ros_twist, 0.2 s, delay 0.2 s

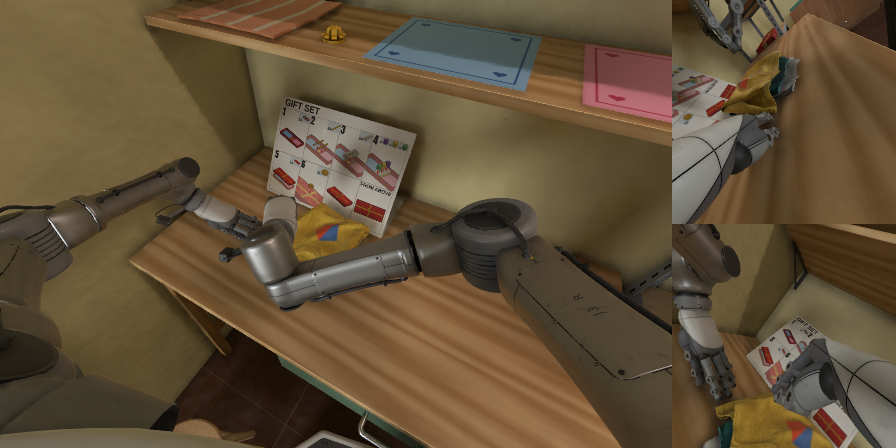R 551 279 147, 39 12 -91, 88 27 40, 0, tips 18 49 133, 26 57 136, 6 51 133, -11 55 131. L 585 476 -10, 9 1 -100, -14 99 0, 40, tips 30 -105 101, 29 -155 105, 4 -165 110, -19 -156 106. Base. Head 16 49. Camera 131 26 696, 63 18 -75, 28 -96 0

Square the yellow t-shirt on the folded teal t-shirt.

right_twist: {linear: {x: 0.018, y: 0.020, z: -0.039}, angular: {x: -0.15, y: 0.23, z: 0.49}}
right_gripper: {position: 0.044}
right_thumb: {thumb_x: -0.011, thumb_y: -0.067, thumb_z: 0.000}
right_index: {index_x: -0.006, index_y: 0.063, index_z: -0.003}
right_middle: {middle_x: 0.000, middle_y: 0.084, middle_z: 0.004}
right_ring: {ring_x: 0.000, ring_y: 0.075, ring_z: 0.000}
left_twist: {linear: {x: 0.000, y: 0.000, z: 0.000}, angular: {x: 0.00, y: 0.00, z: 0.00}}
left_gripper: {position: 0.039}
left_thumb: {thumb_x: 0.000, thumb_y: 0.000, thumb_z: 0.000}
left_index: {index_x: 0.000, index_y: 0.000, index_z: 0.000}
left_middle: {middle_x: 0.000, middle_y: 0.000, middle_z: 0.000}
left_ring: {ring_x: 0.000, ring_y: 0.000, ring_z: 0.000}
cmd_vel: {linear: {x: 0.000, y: 0.000}, angular: {z: 0.00}}
head: {pan: 0.00, tilt: 0.00}
